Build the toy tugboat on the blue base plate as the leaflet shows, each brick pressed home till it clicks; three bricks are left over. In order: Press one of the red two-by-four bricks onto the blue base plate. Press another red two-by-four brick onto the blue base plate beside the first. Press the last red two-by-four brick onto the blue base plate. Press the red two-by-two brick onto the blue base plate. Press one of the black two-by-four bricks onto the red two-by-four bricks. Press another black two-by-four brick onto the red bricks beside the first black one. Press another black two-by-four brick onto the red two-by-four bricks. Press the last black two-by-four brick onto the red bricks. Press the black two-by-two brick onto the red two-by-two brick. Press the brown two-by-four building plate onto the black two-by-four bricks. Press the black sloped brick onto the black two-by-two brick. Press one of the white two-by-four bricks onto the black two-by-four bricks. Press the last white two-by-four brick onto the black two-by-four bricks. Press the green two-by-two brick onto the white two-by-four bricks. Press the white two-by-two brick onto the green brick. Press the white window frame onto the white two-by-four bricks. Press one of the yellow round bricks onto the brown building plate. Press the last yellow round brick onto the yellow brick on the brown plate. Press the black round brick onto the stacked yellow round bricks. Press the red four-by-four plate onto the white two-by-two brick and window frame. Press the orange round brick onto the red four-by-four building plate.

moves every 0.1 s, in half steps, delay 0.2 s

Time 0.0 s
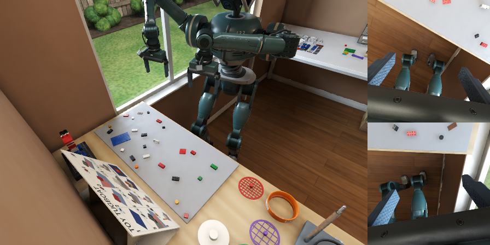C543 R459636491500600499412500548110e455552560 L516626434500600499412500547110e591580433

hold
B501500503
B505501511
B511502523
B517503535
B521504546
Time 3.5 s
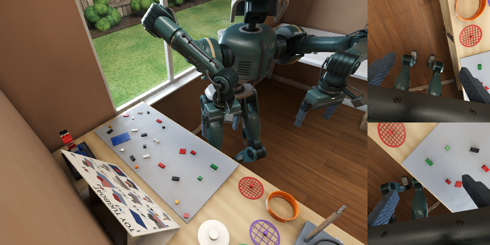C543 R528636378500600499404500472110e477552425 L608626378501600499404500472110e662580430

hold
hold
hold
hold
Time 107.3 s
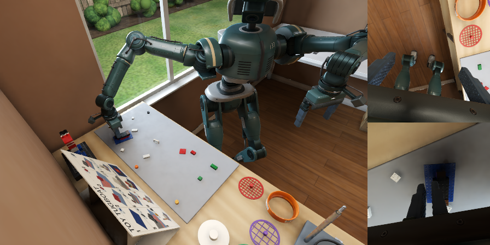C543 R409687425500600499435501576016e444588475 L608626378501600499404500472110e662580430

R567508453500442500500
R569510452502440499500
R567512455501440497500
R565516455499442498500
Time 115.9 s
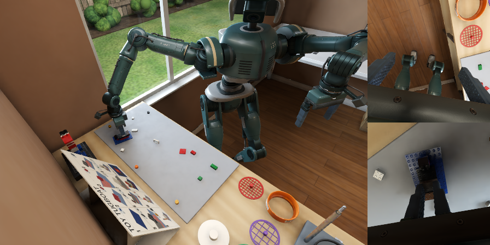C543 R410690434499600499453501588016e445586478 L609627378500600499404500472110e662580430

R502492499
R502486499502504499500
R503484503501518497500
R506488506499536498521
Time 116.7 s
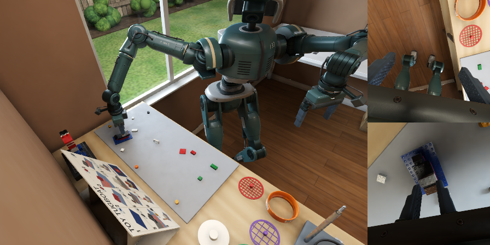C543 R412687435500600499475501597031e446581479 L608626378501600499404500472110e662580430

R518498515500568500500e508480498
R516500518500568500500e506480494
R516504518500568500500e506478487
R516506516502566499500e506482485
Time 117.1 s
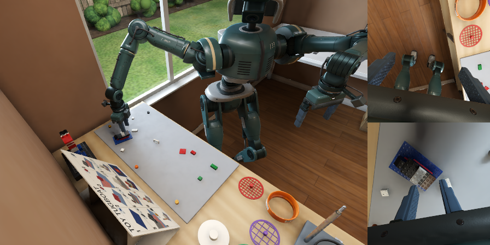C543 R415686438500600499524501597037e448576479 L608626378501600499404500472110e662580430

R516508516502566499500
R516508516500566500500
R514510517501568502500
R514512512500568500500
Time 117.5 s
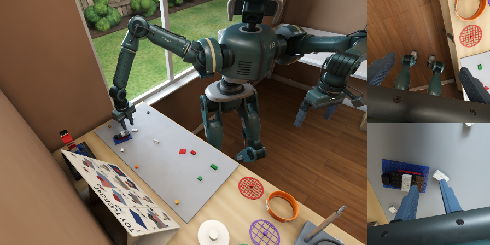C543 R419687442500600500567500574037e449572476 L608627378501600499404500472110e662580430

R514514512500568500500
R512514511500564500500
R509514510500554500500
R506512506500540500500
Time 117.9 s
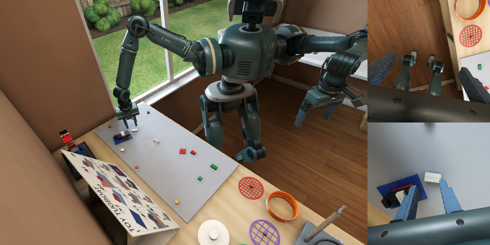C543 R422689445500600500595500533037e450570471 L608626378501600499404500472110e662580430

R504506505500522500500
hold
hold
R500500500500500500500
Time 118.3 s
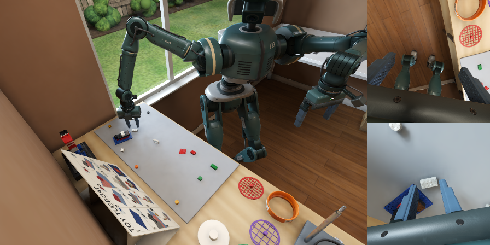C543 R423691446500600500600500502037e449570468 L608626378501600499404500472110e662580430

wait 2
R500522500
R500540500
R499536498
R500518500500500500463
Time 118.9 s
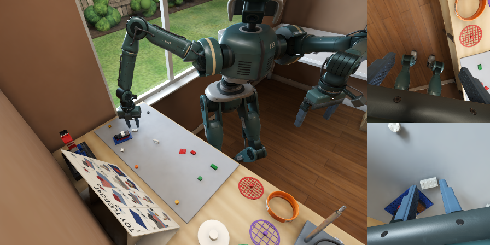C543 R423694446500600500600500502037e448573466 L608626378500600499404500472110e662580430

hold
hold
hold
R498496501
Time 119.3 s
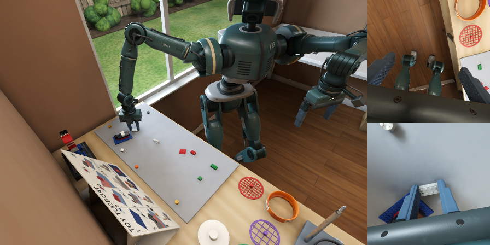C543 R423698446500600500600500502031e447574466 L608626378500600499404500472110e662580430

R498470501
R499444498500496500500
R497450497501482502500
R491474492498464501500
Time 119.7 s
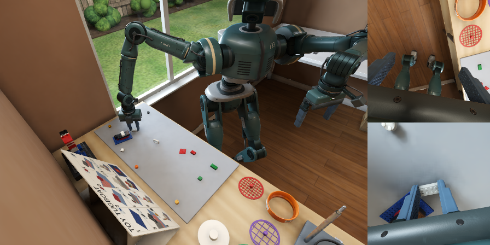C543 R423696446500600500600500502031e448573466 L608626378501600499404500472110e662580430

R486488488498448501500
R480486485496438501500
R479486482496434501500
R479490482498434501500
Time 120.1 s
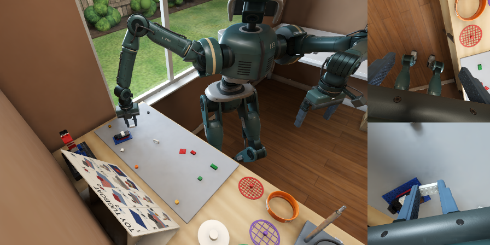C543 R421688445499600499597501526031e450569471 L608626378501600499404500472110e662580430

R477492482498434501500
R477494482496432499500
R477496482496432499500
R477498480496432499500
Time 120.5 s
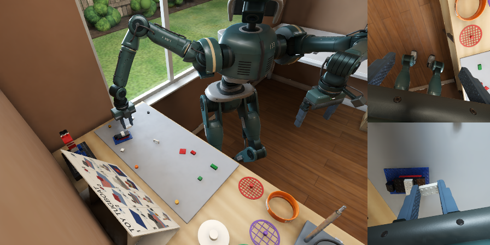C543 R417686441499600497573503568031e449572478 L608626378500600499404500472110e662580430

R479500480497432499500
R479502482497432499500
R479504482497434499500
R480506483497434497500
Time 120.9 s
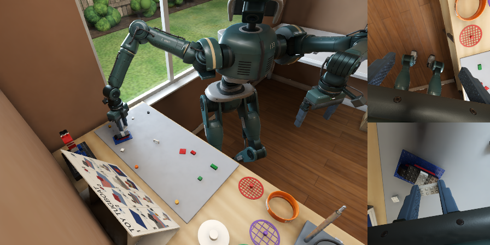C543 R412685437502600494531505595031e447580482 L608626378500600499404500472110e662580430

R480508483499432496500
R480512485499434498500
R486512488497446499500
R491510492497460499500
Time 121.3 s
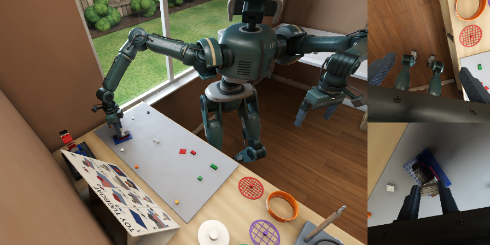C543 R408686433507600495483507598031e445588481 L608626378500600499404500472110e662580430

R494506496500476500500
hold
hold
hold
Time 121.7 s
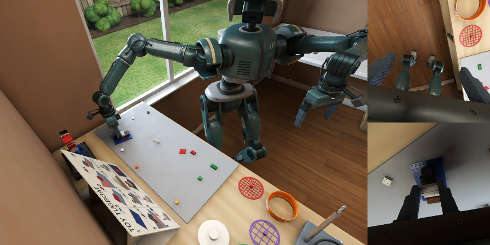C543 R405688432509600496453507588031e443592479 L608626378500600499404500472110e662580430

hold
R502510499499500498500
R503520501
R501520502
R501514502
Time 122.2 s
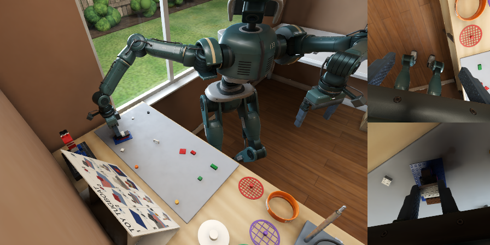C543 R405689432509599497453507588031e443593479 L608626378500600499404500472110e662580430

R503506501
R507504502
R506504500
R508504498502500499500
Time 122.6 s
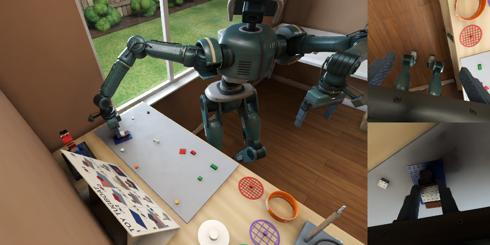C543 R406692432510599496453508588031e443594478 L608626378500600499404500472110e662580430

R507504496503500503500
R505504496502500508500
R500504500504500511500
R500504500504500511510
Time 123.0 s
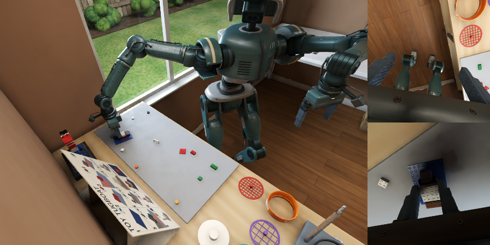C543 R406692432508600497453506588031e443593478 L608626378501600499404500472110e662580430

R500504500502500508506
hold
hold
R501498502
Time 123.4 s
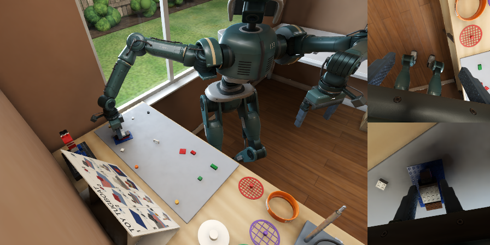C543 R406692431501600500452501588041e443590477 L608627378501600499404500472110e662580430

R500488500
R500478500
R500482500
R498492501
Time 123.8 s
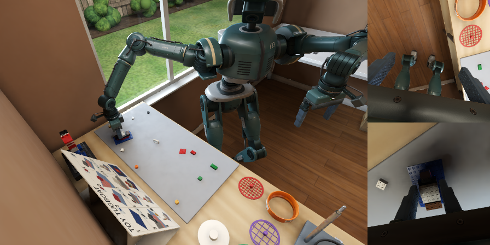C543 R406691432501600500452501588037e444590477 L608626378501600499404500472110e662580430

hold
hold
R500500500498500501479
hold
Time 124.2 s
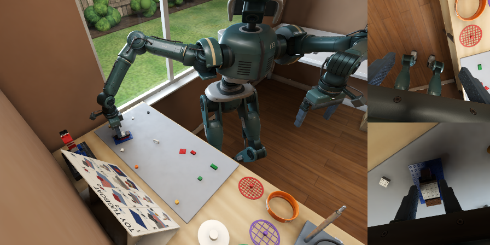C543 R406689432501600500452501588037e444589478 L608626378501600499404500472110e662580430

hold
hold
hold
hold
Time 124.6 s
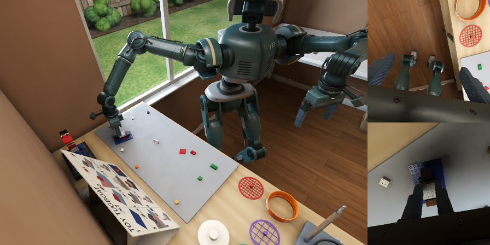C543 R406689432500600499452501588017e444589479 L608626378501600499404500472110e662580430

hold
R500508500
R503518501
R503528501502500499500
R503536501
R503538501
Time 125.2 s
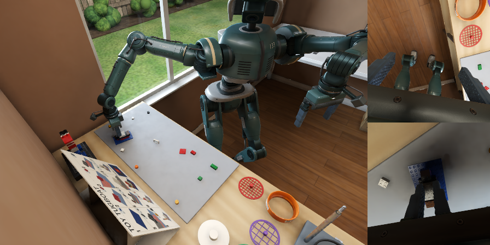C543 R406690432500600499453501588016e444590478 L609626378500600499404500472110e662580430

hold
hold
hold
R502518499
R500502500500500500500
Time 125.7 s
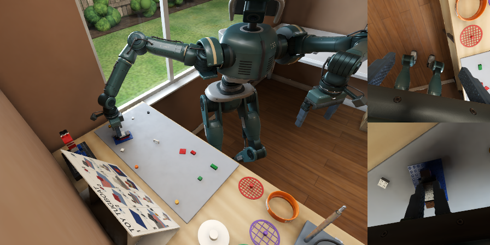C543 R406690432500600499453501588016e444590477 L609627378500600499404500472110e662580430

R500492500
R505486496
R530482482500496500500
R556486465500494500510
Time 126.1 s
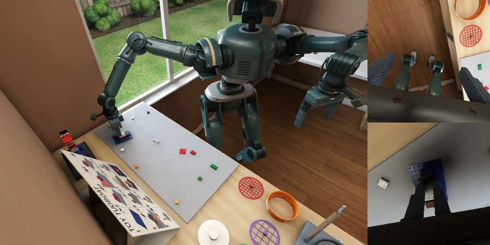C543 R406690432500600499453501588016e444589478 L608627378501600499404500472110e662580430

R582490450502492499500
R598492440502490499500
R605496434500490500500
R607500433499490498500
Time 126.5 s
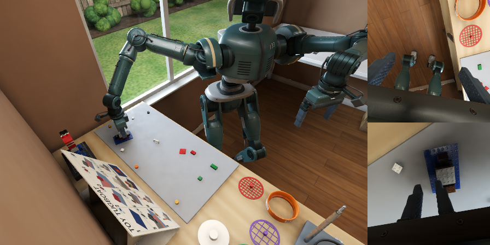C543 R417687425500600499449500586026e445585477 L608626378501600499404500472110e662580430

R605502434499490498500
R607504433500490500500e490522457
R607504433500490500500
R607504433499490498500
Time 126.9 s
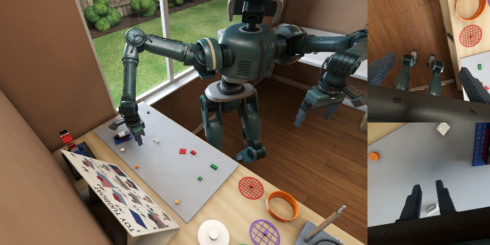C543 R439686411500600500443500582026e444584469 L608626378501600499404500472110e662580430

R605508436500490500500
R605508434500490500500
R607508433500490500500
R607510433499490498500
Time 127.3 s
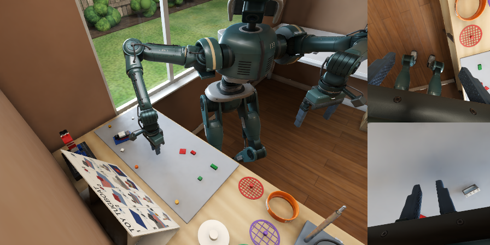C543 R465687395500600500436500577026e442595453 L608626378501600499404500472110e662580430

R605512434499488498500
R603512435500488500500
R605514436500490500500
R601516437500490500500
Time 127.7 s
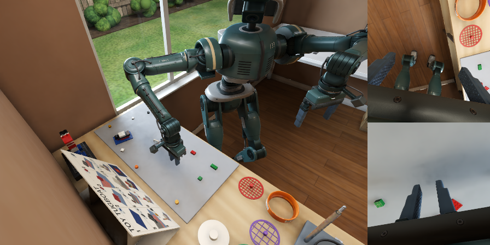C543 R485689383500600500431500572026e444605439 L608626378501600499404500472110e662580430

R586516447500492500500e550546427
R561516463500494500500
R531510479
hold
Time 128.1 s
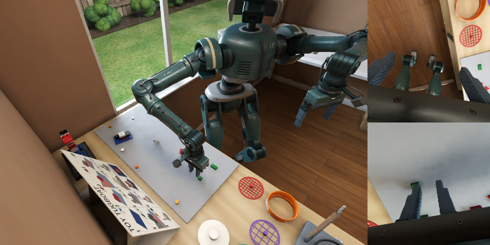C543 R506692370500600501426500567026e454619421 L608626378501600499404500472110e662580430

R502500499
hold
hold
hold
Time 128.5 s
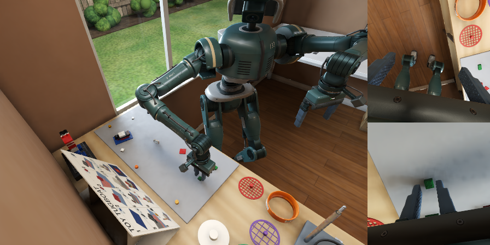C543 R510694367500600500425500566026e457621418 L608626378501600499404500472110e662580430

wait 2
R498512501
R496522499
R497520499
R500512500498500501474
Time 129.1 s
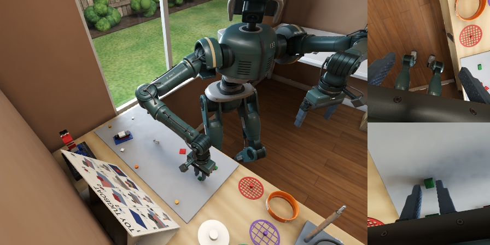C543 R510694367500600500425500566026e457621418 L608626378500600499404500472110e662580430

R500506500
R500502500500500500500
hold
R500498500
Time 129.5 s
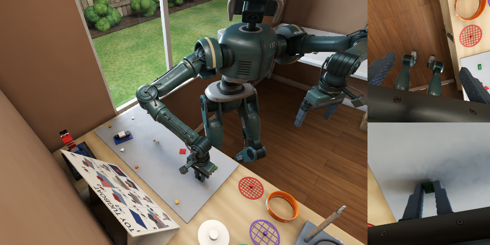C543 R510697367500600500425500566016e458622418 L608626378501600499404500472110e662580430

R500482500
R495464504
R474464517498502501500
R449474536498506501500
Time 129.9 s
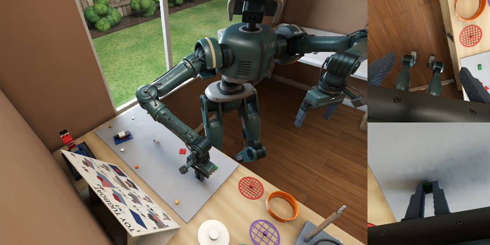C543 R510696367500600500425500566015e458622418 L608626378501600499404500472110e662580430

R423482553499508498500
R407484564497510499500
R400486569498510501500
R400488569498510501500
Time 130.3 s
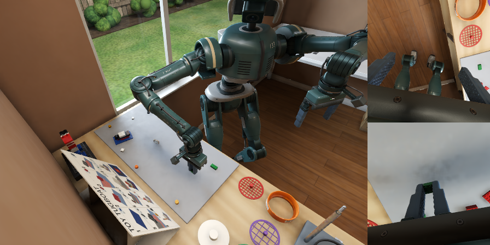C543 R500690374500600499427501569015e450614427 L608626378500600499404500472110e662580430

R400490569498510501500
R399490569498510501500e488432590
R399492569498510501500e496438590
R400492567497512499500
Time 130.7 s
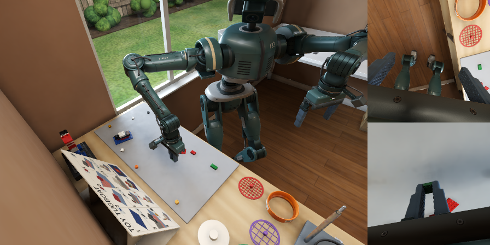C543 R478687388500600496433503574015e443598447 L608626378500600499404500472110e662580430

R400494569498510501500
R400494569496510501500
R399496569496510501500
R399496569498510501500e513480559
